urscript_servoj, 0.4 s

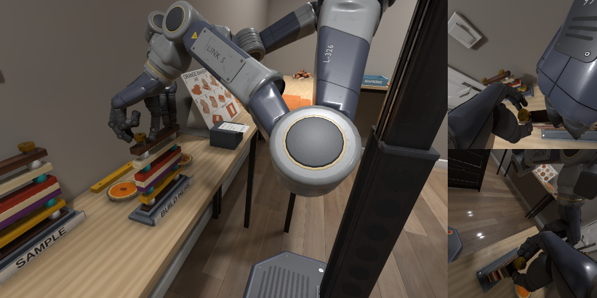R joints -21 68 -48 39 79 -84 -72, 460 195 214, -1 -1 -100, -51 86 0, 32, tips 15 24 125, 23 70 126, 6 70 125, -10 40 66, -22 40 58. L joints 75 45 -81 116 22 -89 46, 459 314 214, 1 -1 -100, -91 -41 0, 32, tips 15 -23 124, 24 -70 125, 6 -70 125, -10 -41 65, -22 -40 58. Torso joints 741. Base. Camera 131 685 412, 31 -84 -44, -94 -35 2
servoj([-0.3637, 1.1928, -0.8320, 0.6721, 1.3745, -1.4716, -1.2550]) # right
rq_move(171) # right
set_thumb([0.015, 0.024, 0.125]) # right
set_index([0.023, 0.070, 0.126]) # right
set_middle([0.006, 0.070, 0.125]) # right
set_ring([-0.010, 0.040, 0.066]) # right
set_little([-0.022, 0.040, 0.058]) # right
servoj([1.3172, 0.7892, -1.4113, 2.0184, 0.3799, -1.5469, 0.8072]) # left
rq_move(170) # left
set_thumb([0.015, -0.023, 0.124]) # left
set_index([0.024, -0.070, 0.125]) # left
set_middle([0.006, -0.070, 0.125]) # left
set_ring([-0.010, -0.041, 0.065]) # left
set_little([-0.022, -0.040, 0.058]) # left
set_torso([0.741])
set_base([0.000, 0.000, 0.0000])

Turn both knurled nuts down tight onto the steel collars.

servoj([-0.3896, 1.2176, -0.8238, 0.6053, 1.3940, -1.5067, -1.3459]) # right
set_index([0.023, 0.071, 0.126]) # right
set_little([-0.021, 0.040, 0.059]) # right
servoj([1.2801, 0.7821, -1.4036, 2.0150, 0.3298, -1.6024, 0.8798]) # left
set_ring([-0.010, -0.040, 0.066]) # left
set_little([-0.021, -0.039, 0.060]) # left
set_base([0.000, 0.000, 0.0002])
